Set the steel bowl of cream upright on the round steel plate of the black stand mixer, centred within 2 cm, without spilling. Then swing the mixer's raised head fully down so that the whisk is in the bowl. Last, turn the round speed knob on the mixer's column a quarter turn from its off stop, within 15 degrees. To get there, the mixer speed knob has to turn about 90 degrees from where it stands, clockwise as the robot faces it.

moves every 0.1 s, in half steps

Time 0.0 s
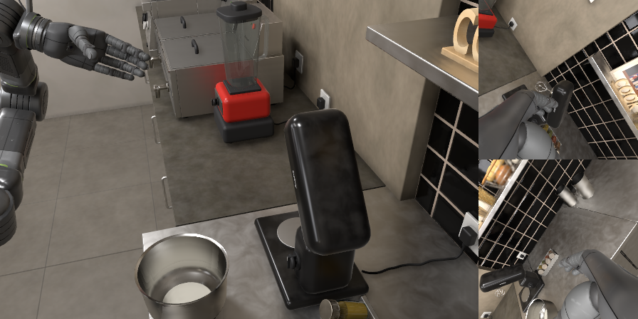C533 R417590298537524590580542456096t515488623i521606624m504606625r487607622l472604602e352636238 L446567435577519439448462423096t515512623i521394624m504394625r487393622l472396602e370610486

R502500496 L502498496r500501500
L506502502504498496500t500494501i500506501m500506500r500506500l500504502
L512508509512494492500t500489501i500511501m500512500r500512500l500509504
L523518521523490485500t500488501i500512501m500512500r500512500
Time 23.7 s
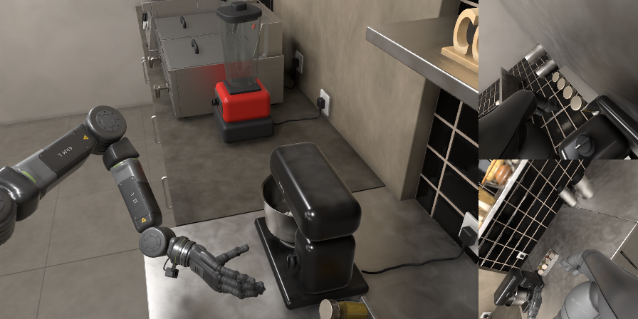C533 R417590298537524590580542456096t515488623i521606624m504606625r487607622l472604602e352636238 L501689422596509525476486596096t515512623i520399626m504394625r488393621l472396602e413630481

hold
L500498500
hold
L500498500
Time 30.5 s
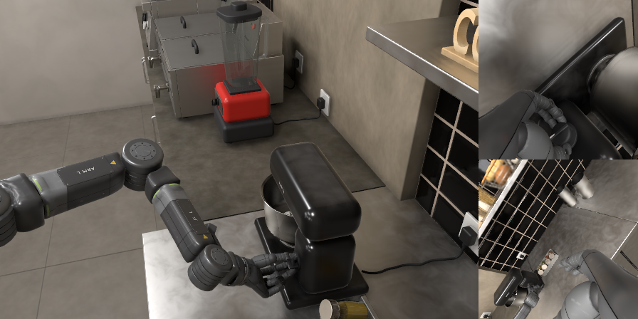C533 R417590298537524590580542456096t515488623i521606624m504606625r487607622l472604602e352636238 L524691428595499532506403478027t514475624i524434625m505431626r490457556l478458551e438642461

hold
hold
hold
Lt502480495i498511497m500515495
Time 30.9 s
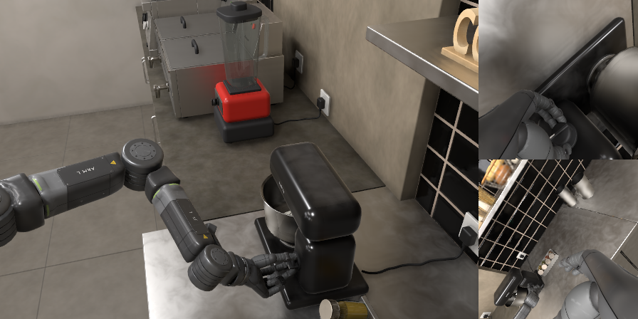C533 R417590298537524590580542456096t515488623i521606624m504606625r487607622l472604602e352636237 L524691428595499532506403478027t514475624i524434625m505431626r490457556l478458551e438642461

Lt500495499i500503499m500504499
Lt500501500i500499500m500499500
Lt500502500i500499500m500499500
Lt500502500i500499500m500498500
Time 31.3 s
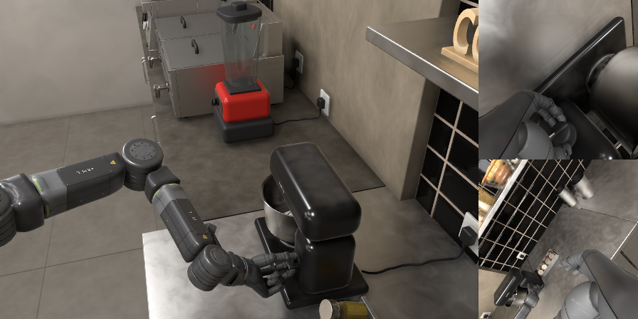C533 R417590298537524590580542456096t515488623i521606624m504606625r487607622l472604602e352636237 L524690428595498532506403478031t514476624i524431626m505428626r490457556l478458551e438642461

Lt500503500i500499500m500498500
Lt500506500i500494499m500494499r500501502l500501501
Lt500506500i499492499m500494499r500501504l501502505
Li499492499m501495499r500501503l501501503
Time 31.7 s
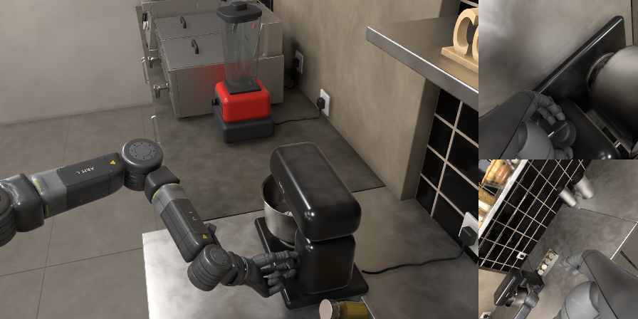C533 R417590298537524590580542456096t515488623i521606624m504606625r487607622l472604602e352636238 L524690428595498531505403478039t514480624i524427625m505424626r490458557l478459552e438642461

Li500497500m501500500r500501506l501502503
L492500498t501504500i500497500m501498500l501502503
L478498495t501509500i500493500m500493500r500501505
L460496492t500512500i500489500m500489500r500500502l500500502
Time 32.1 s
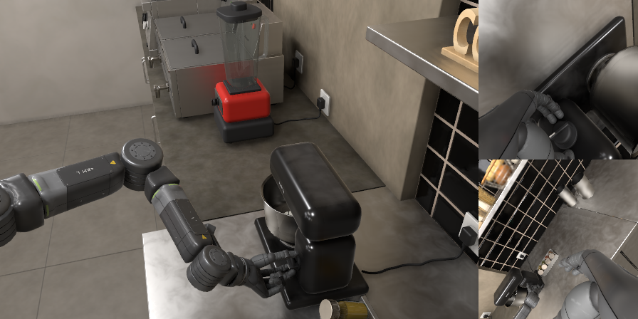C533 R417590298537524590580542456096t515488623i521606624m504606625r487607622l472604602e352636238 L523690428595498531505403478052t515486624i524419625m506419625r490460564l479462557e438642462

L443492486498502500500r500500502l500500501
L431484485494508498500l500500501
L419470483488516496500l500500501
L413460484484522497500
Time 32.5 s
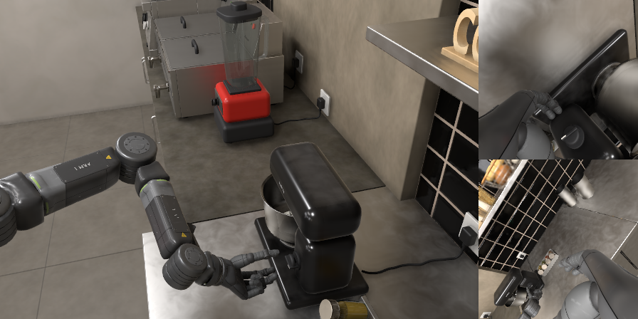C533 R417590298536524590580542456096t515488623i521606624m504606625r487607622l472604602e352636238 L511688425596498526503402482069t514495624i524411625m506411625r490460566l478462559e433640467

L415458485484522499500
L429464487486520499500l501499501
L449474488490514498500
L468482491492510498500
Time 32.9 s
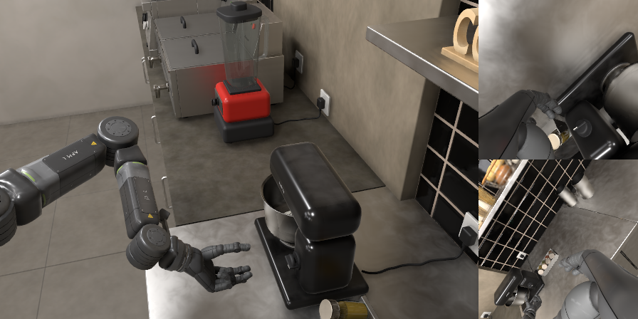C533 R417590298536524590580542456096t515488623i521606624m504606625r487607622l472604602e352636238 L496681422599499514500400491070t514496624i524411625m506411625r490460566l479461560e422634476

L484490495i500500501
hold
hold
hold
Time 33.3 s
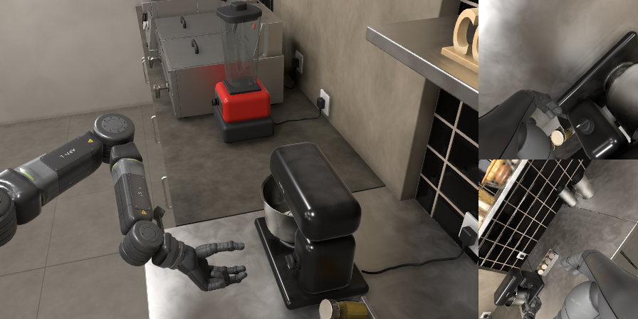C533 R417590298537524590580542456096t515488623i521606624m504606625r487607622l472604602e352636238 L494680421599499511500400493070t514496624i524411626m506411625r490460566l479461560e420633477

hold
hold
hold
hold
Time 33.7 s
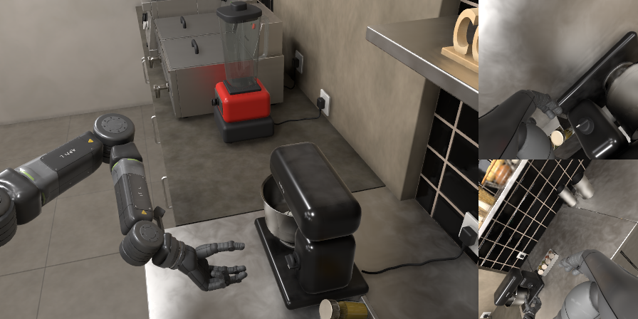C533 R417590298537524590580542456096t515488623i521606624m504606625r487607622l472604602e352636238 L495680421599499512500400493070t514496624i524411626m506411625r490460566l479461560e420633477

hold
hold
hold
hold
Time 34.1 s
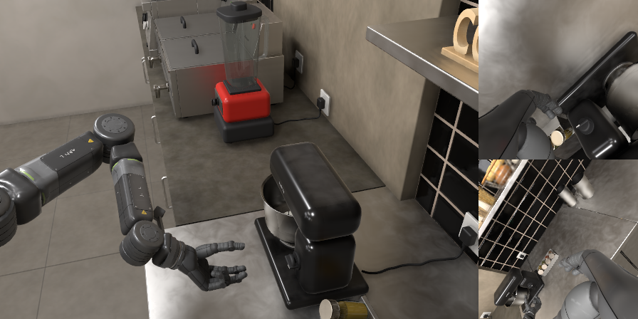C533 R417590298537524590580542456096t515488623i521606624m504606625r487607622l472604602e352636238 L495680421599499512500400493070t514496624i524411626m506411625r490460566l479461560e420633477

hold
hold
hold
hold
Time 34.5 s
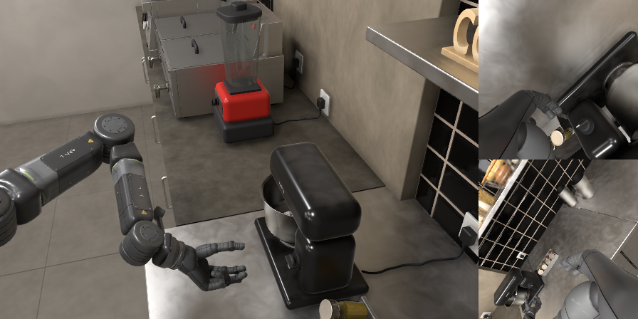C533 R417590298537524590580542456096t515488623i521606624m504606625r487607622l472604602e352636238 L495680421599499512500400493070t514496624i524411626m506411625r490460566l479461560e420633477

done
